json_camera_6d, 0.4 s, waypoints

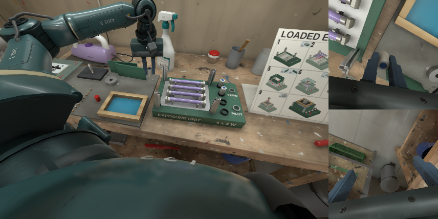R 449 232 150, 1 64 77, -42 -69 59, 110. L -60 -159 542, 0 64 77, -100 4 -4, 19. Base. Head 36 50. Camera 425, 0 -64 -77
{"right": {"position": [0.449, 0.232, 0.150], "rotation": [-0.907, 0.332, -0.261, -0.422, -0.692, 0.586], "gripper": 0.110}, "left": {"position": [-0.060, -0.159, 0.542], "rotation": [0.055, 0.767, -0.639, -0.999, 0.041, -0.036], "gripper": 0.019}, "base": [0.000, 0.000, 0.000], "head": [0.628, 0.874]}

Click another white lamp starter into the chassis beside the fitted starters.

{"right": {"position": [0.450, 0.232, 0.149], "rotation": [-0.907, 0.332, -0.261, -0.422, -0.693, 0.585], "gripper": 0.110}, "left": {"position": [0.080, -0.119, 0.503], "rotation": [0.074, 0.762, -0.643, -0.997, 0.057, -0.047], "gripper": 0.000}, "base": [0.000, 0.000, 0.000], "head": [0.625, 0.874]}
